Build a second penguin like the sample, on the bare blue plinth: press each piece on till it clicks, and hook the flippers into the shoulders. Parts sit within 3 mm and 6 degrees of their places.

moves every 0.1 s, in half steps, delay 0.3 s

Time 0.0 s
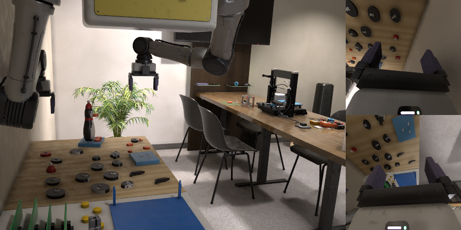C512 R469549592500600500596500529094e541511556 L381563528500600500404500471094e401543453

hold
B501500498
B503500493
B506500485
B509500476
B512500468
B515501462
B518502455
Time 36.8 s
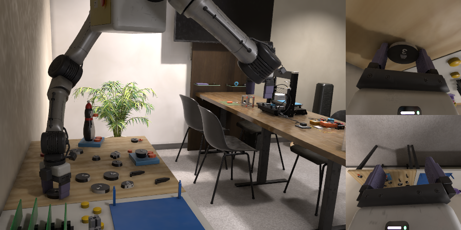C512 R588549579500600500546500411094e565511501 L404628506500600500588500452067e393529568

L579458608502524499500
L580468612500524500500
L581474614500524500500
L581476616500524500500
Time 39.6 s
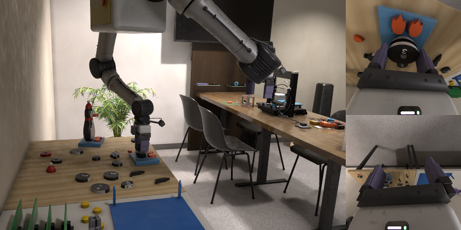C512 R588549579500600500546500411094e565511501 L468616596500600500538500408067e414530643

L500518500
L500524500
hold
hold
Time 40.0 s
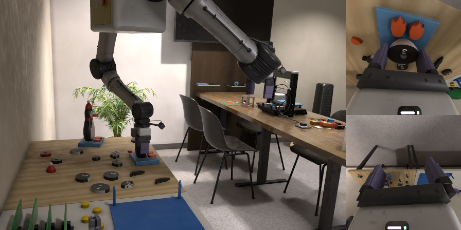C512 R588549579500600500546500411094e565511501 L468618596500600500538500408067e415531642

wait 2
L500512500
L500502500500500500510
L500500500
hold
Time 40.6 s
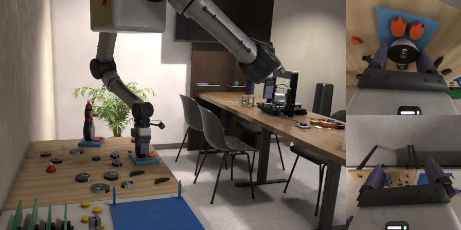C512 R588549579500600500546500411094e565511501 L468618596500600500538500408067e415531643

hold
hold
hold
L500496500
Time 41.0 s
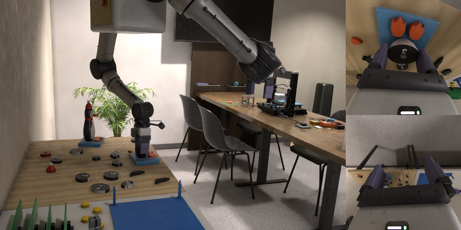C512 R588549579500600500546500411094e565511501 L468618596500600500538500408075e415531643

L499474496500504500500
L494452485500508500500
L481450449500518500500e485502490
L466466412500526500495
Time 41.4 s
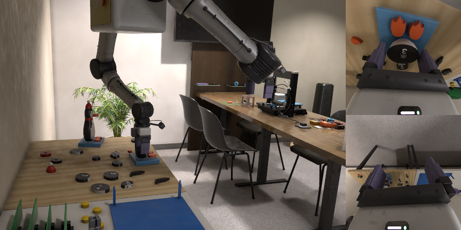C512 R588549579500600500546500411094e565511501 L468616595500600500537500407077e415530643

L459484387500530500500
L459496385500532500500
L459504385500532500500
L456508384500532500500
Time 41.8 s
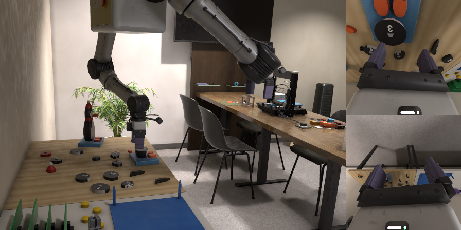C512 R588549579500600500546500411094e565511501 L462608580500600500522500402077e413532638

L457514385500532500500
L457520387500532500500
L458528389500532500500
L458532389500532500500
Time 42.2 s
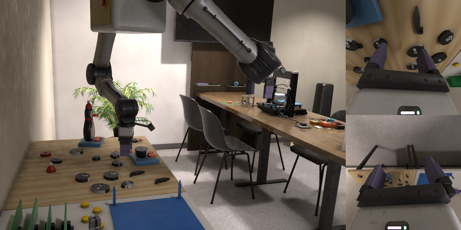C512 R588549579500600500546500411094e565511501 L453610556500600500498500400072e414539623

L460534391498532501500
L461532395498532501500
L468528411500526500500
L474522432500520500500
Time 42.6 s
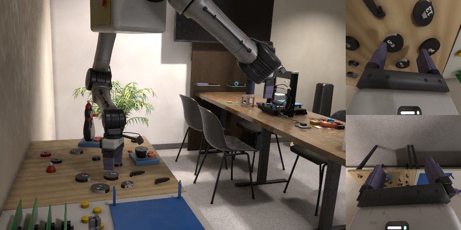C512 R588549579500600500546500411094e565511501 L444616533500600500475500403072e418543605

L485512463
L494504487498504501500
hold
hold
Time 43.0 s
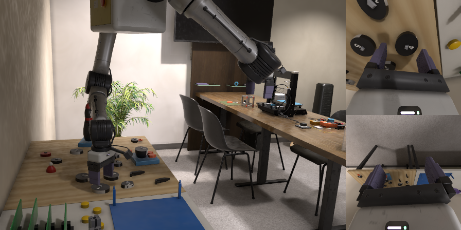C512 R588549579500600500546500411094e565511501 L439621519500600500461500408072e421544592

L500516500500500500500
L500532500
L501536502
L501530502
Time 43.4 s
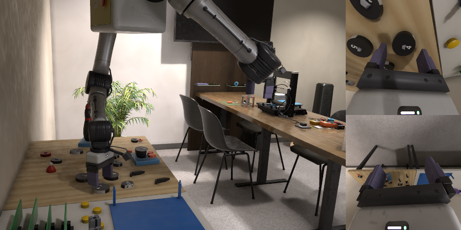C512 R588549579500600500546500411094e565511501 L439622519500600500461500408072e421544592

L500520500
L499512498500500500460
L500506500500500500460
L498502501500500500460
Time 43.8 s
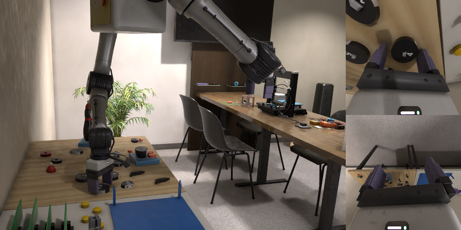C512 R588549579500600500546500411094e565511501 L439629519500600500461500408072e423544589

hold
hold
L500500500500502500460
L500500500500500500460
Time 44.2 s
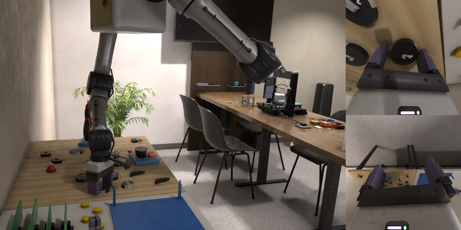C512 R588549579500600500546500411094e565511501 L439629519500600500461500408071e423544589

L500500500500500500490
L500496500500498500490
L501476504500494500490e484496509
L505454509500482500500
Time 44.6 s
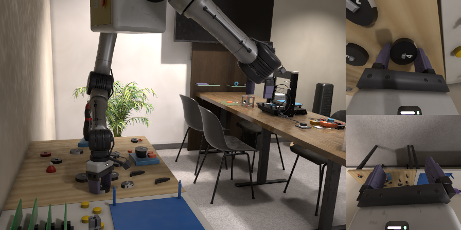C512 R588549579500600500546500411094e565511501 L439629519500600500461500408057e423544589

L511442530500460500500
L520442557500436500500
L529450581500422500500
L533458594502418499500
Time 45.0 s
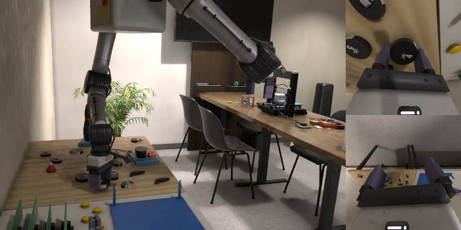C512 R588549579500600500546500411094e565511501 L440621521500600500474500403057e418543593

L536466598502414499500
L537470600502414499500
L537474600500414500500
L537478602500414500500
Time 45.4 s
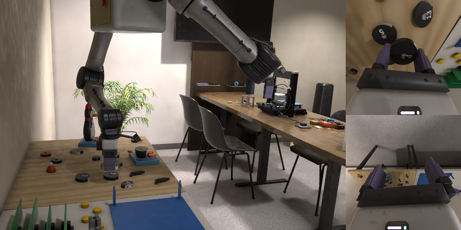C512 R588549579500600500546500411094e565511501 L446612539500600500531500405057e407540606

L537484602500416500500e459478524
L537488602502416499500
L537492602502416499500
L537496602502416499500
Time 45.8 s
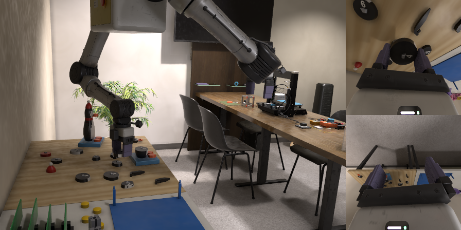C512 R588549579500600500546500411094e565511501 L454607560500600499580500440057e398535613

L537500602500416500500
L537500600500418500500
L534500588500428500500
L527500571500442500500
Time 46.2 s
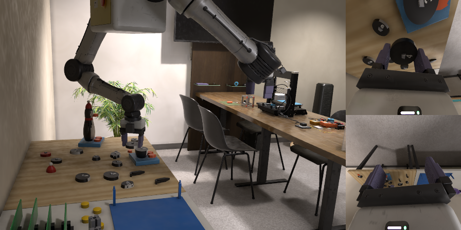C512 R588549579500600500546500411094e565511501 L462606581500600500600500497057e393532616

L515500539500466500500e499502488
L506500513
L500500500
hold
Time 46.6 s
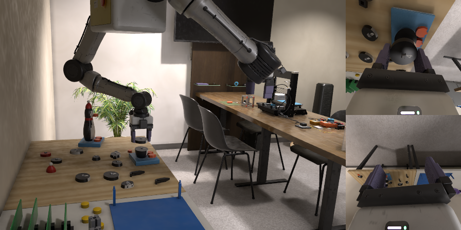C512 R588549579500600500546500411094e565511501 L468606596500600499593500538057e393532615

L500502500
L499514498
L499528498
L500532500
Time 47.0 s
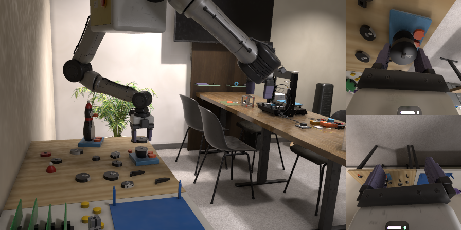C512 R588549579500600500546500411094e565511501 L468606596500600500592500538057e393532615

L500528500
L500520500
L500516500
L500516500
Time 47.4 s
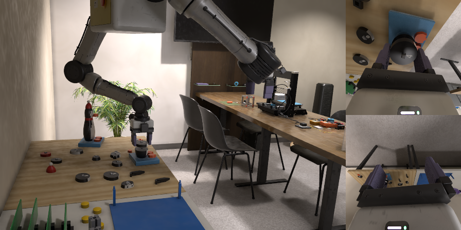C512 R588549579500600500546500411094e565511501 L468612596500600500592500538057e395533614

L500518500
L500518500
L500522500
L500524500
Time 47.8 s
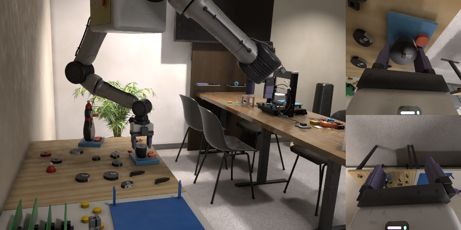C512 R588549579500600500546500411094e565511501 L468615596500600500593500538057e396534613

hold
hold
L500512500
L501502502500500500510
L501500502500500500508
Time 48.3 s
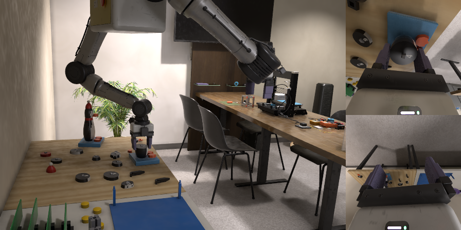C512 R588549579500600500546500411094e565511501 L468615596500600500593500538057e396534613

hold
hold
L498494499
L496474495500498500500
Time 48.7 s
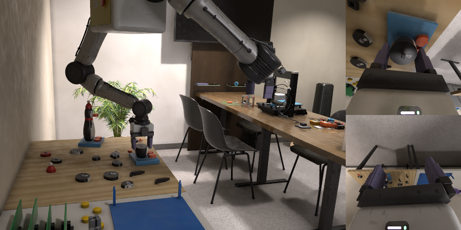C512 R588549579500600500546500411094e565511501 L468615596500600500593500538067e396534614

L494452487500496500500
L477456455500492500500
L460474420500486500506
L447498395500482500500e461484415
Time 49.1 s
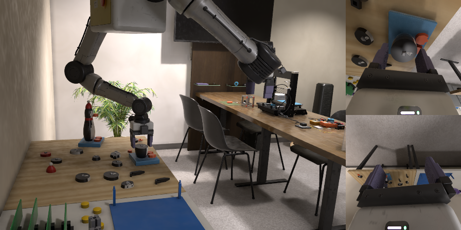C512 R588549579500600500546500411094e565511501 L467610595500600500592500539065e394533614

L446514393500482500500
L447528395500484500500
L450536398500484500500
L450544400500482500500
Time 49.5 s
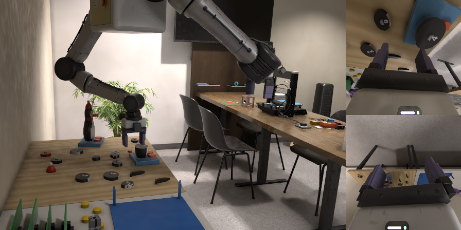C512 R588549579500600500546500411094e565511501 L457608576500600500587500549071e386529599

L452546406500484500500
L460542420500486500500
L470532440500490500500
L484518467500494500500
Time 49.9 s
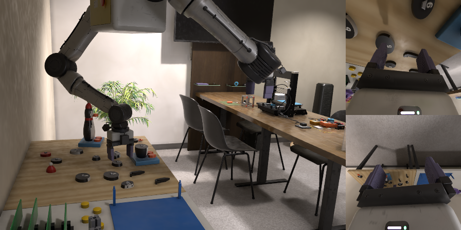C512 R588549579500600500546500411094e565511501 L447617556500600500581500559071e384527583

L493506490
hold
hold
L502516499
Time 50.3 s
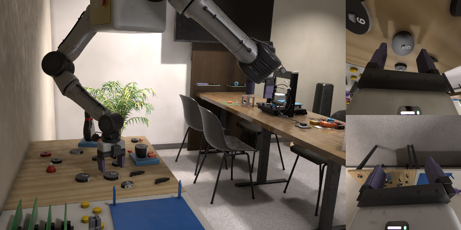C512 R588549579500600500546500411094e565511501 L443621547500600500577500563071e385526577

L502532499
L502536501
L500530500
L498520501
